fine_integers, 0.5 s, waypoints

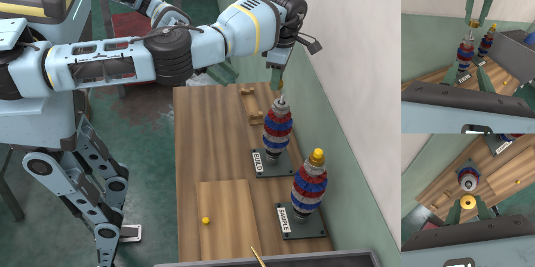R 612 -79 319, 0 0 -100, -37 -93 0, 34. L 493 19 260, 71 -63 -31, -66 -75 1, 43. Base. Camera 412 -938 971, -1 71 -70, 100 -1 -2
61180,-7880,31875,-30816,5861,-8,3399,49332,1866,26010,21102,-7835,15228,4256,0,0,0

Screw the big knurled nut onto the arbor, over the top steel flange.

62110,-8744,31276,-30803,5875,-50,0,49311,1847,26032,21100,-7841,15227,4256,2,-3,0
